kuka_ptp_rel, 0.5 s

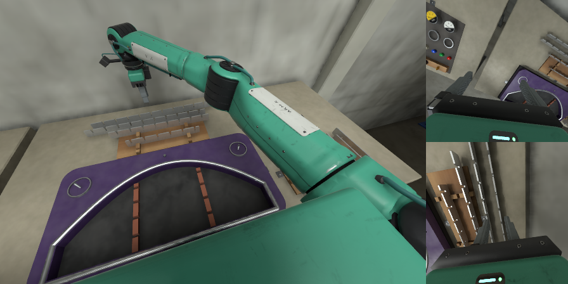R joints 91 -10 -77 33 -98 98 -48, 742 83 968, -2 2 -100, 100 2 -2, 34. L joints 142 69 -114 87 -74 116 -145, 500 539 1194, 0 0 -100, 30 -95 0, 110. Torso joints 560. Base. Head -17 50. Camera 129 -19 1346, 61 -19 -77, -29 -96 0

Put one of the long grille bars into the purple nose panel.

R: PTP_REL {A1 -3.02, A2 1.07, A3 -1.39, A4 2.27, A5 -0.97, A6 -2.70, A7 1.04}
R: GRIP(21.6)
L: PTP_REL {A1 0.03, A2 0.05, A3 0.01, A4 0.05, A5 -0.01, A6 0.02, A7 0.01}
